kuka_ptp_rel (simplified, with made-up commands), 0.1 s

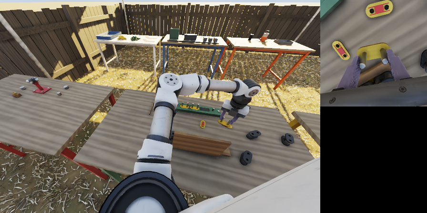R joints 21 103 99 86 75 82 -52, 497 -514 120, -1 -1 -100, -79 -61 1, 48. Torso joints 674. Base. Camera 248 -25 618, 67 -22 -71, -31 -95 0

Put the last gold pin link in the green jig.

PTP_REL {A1 -0.10, A2 -0.16, A3 0.51, A4 -4.02, A5 -0.05, A6 0.34, A7 -0.89}
GRIP(37.9)
